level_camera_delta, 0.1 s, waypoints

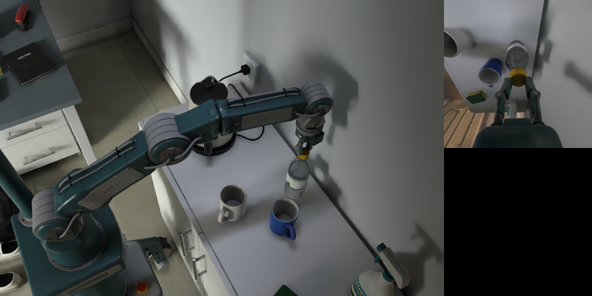R 223 944 697, 3 100 1, 84 -3 54, 23. Base. Camera 1171, 0 80 60, 100 0 0

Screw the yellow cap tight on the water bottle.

R499533499499519504496 B500500500
